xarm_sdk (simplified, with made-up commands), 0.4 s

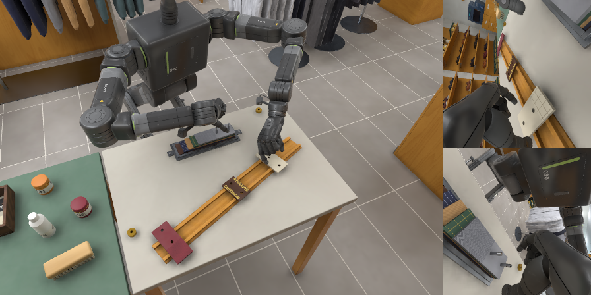R 419 -40 96, 17 54 -83, -95 31 0, 46, tips 14 5 124, 15 88 126, 6 43 74, -10 40 66, -21 39 59. L 623 32 47, 53 4 -85, -7 100 0, 45, tips 15 -6 125, 15 -87 125, 7 -44 74, -10 -40 66, -21 -39 59. Base. Camera 1026 -527 872, -50 40 -76, 63 78 0
right.set_servo_cartesian([418.8, -40.2, 96.1, 179.9, 34.2, -108.1])
right.set_gripper_position(403)
right.move_thumb(14.4, 5.2, 124.3)
right.move_index(14.8, 87.9, 125.5)
right.move_middle(6.1, 43.5, 74.2)
right.move_ring(-10.0, 40.2, 65.9)
right.move_little(-21.2, 38.9, 59.4)
left.set_servo_cartesian([623.2, 31.5, 47.5, -180.0, 31.9, -176.1])
left.set_gripper_position(396)
left.move_thumb(14.6, -5.8, 124.5)
left.move_index(15.1, -87.3, 125.3)
left.move_middle(6.6, -43.6, 74.0)
left.move_ring(-9.6, -39.9, 65.7)
left.move_little(-21.1, -38.6, 59.3)
base.move(0.0, 0.0, 0.0)

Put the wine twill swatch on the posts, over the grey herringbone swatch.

right.set_servo_cartesian([469.2, -128.5, 97.8, 179.6, 33.3, -124.2])
right.set_gripper_position(408)
right.move_thumb(14.4, 5.8, 124.3)
right.move_index(14.8, 88.1, 125.6)
right.move_middle(6.1, 43.5, 74.4)
right.move_ring(-10.0, 40.2, 66.1)
right.move_little(-20.9, 39.0, 59.4)
left.set_servo_cartesian([623.6, 30.5, 47.4, -180.0, 31.9, -176.1])
left.set_gripper_position(393)
left.move_thumb(14.6, -6.1, 124.5)
left.move_index(15.1, -87.4, 125.3)
left.move_middle(6.6, -43.6, 74.1)
left.move_little(-20.9, -38.6, 59.3)
base.move(-0.1, 0.1, 0.0)
